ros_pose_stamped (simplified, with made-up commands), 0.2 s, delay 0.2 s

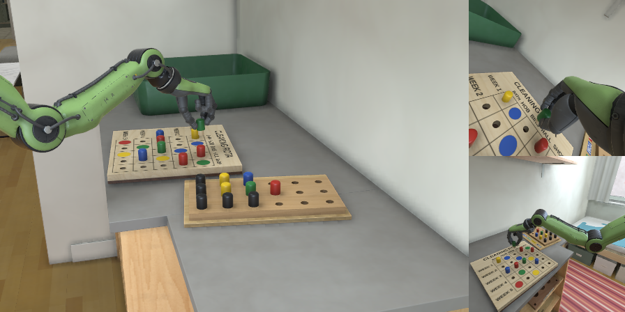R 710 -270 903, 22 -6 -97, 95 -23 22, 15, tips 15 31 124, 24 61 126, 6 62 125, -10 43 57. Base. Camera -211 -1211 1299, 70 63 -35, 66 -75 -1
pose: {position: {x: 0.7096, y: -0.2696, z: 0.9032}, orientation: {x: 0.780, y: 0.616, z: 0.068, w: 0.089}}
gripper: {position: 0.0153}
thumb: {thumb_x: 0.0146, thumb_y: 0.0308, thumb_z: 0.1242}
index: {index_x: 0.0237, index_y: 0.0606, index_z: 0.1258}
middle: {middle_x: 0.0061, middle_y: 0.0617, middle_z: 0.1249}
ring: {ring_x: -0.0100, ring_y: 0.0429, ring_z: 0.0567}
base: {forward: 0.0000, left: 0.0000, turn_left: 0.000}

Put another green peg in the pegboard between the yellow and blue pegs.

pose: {position: {x: 0.7276, y: -0.1774, z: 0.8921}, orientation: {x: 0.718, y: 0.686, z: 0.078, w: 0.083}}
gripper: {position: 0.0002}
thumb: {thumb_x: 0.0157, thumb_y: 0.0387, thumb_z: 0.1221}
index: {index_x: 0.0228, index_y: 0.0556, index_z: 0.1244}
middle: {middle_x: 0.0061, middle_y: 0.0593, middle_z: 0.1240}
ring: {ring_x: -0.0099, ring_y: 0.0427, ring_z: 0.0562}
